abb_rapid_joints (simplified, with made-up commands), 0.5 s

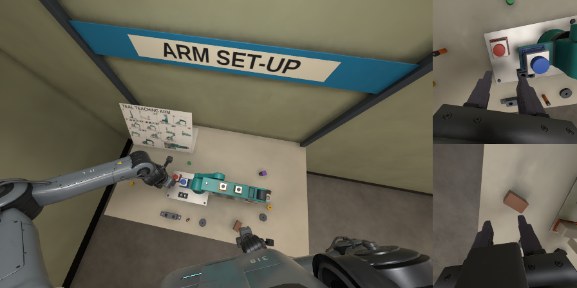R joints -15 34 -89 120 75 -75 -75, 31 -110 874, 0 0 -100, 100 0 0, 45. L joints 74 43 -115 109 -58 -22 -70, 356 213 924, 0 -1 -100, -68 -74 0, 44. Torso joints 597. Base. Camera 215 -10 1705, 36 -7 -93, -19 -98 0
T_ROB_R: MoveAbsJ [-14.9,34.0,-88.5,120.5,74.7,-75.5,-75.5], v10, fine, tool0;
T_ROB_R: g_MoveTo 45.1;
T_ROB_L: MoveAbsJ [74.0,42.6,-115.2,108.9,-58.2,-22.2,-70.2], v10, fine, tool0;
T_ROB_L: g_MoveTo 43.8;
Set_torso [597.4];
Set_base [0.0,0.0,0.0];

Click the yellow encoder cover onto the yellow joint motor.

T_ROB_L: MoveAbsJ [68.5,56.0,-113.7,94.9,-48.9,-14.9,-70.8], v400, fine, tool0;
T_ROB_L: g_MoveTo 45.7;
Set_base [0.1,0.0,0.0];
